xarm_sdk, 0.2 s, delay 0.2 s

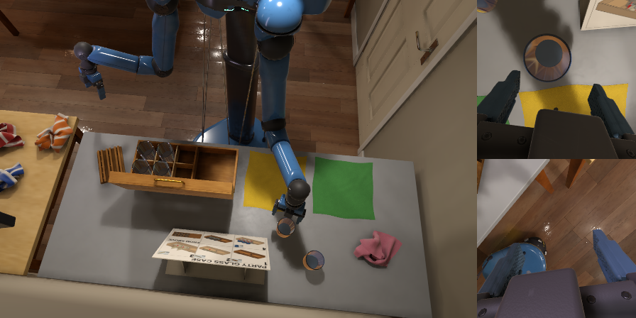R 325 -550 1001, 24 -6 -97, -24 -97 0, 93. L 447 492 962, 20 2 -98, 11 -99 0, 93. Base. Camera 797 452 2255, -35 -18 -92, -46 89 0
right.set_servo_cartesian([325.0, -550.3, 1001.4, -179.9, -14.1, -13.7])
right.set_gripper_position(845)
left.set_servo_cartesian([447.3, 492.3, 962.3, 179.8, -11.8, 6.6])
left.set_gripper_position(840)
base.move(0.0, 0.0, 0.0)

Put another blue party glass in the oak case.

left.set_servo_cartesian([467.9, 511.1, 925.3, 180.2, -12.1, 7.5])
base.move(0.0, 0.1, 0.0)
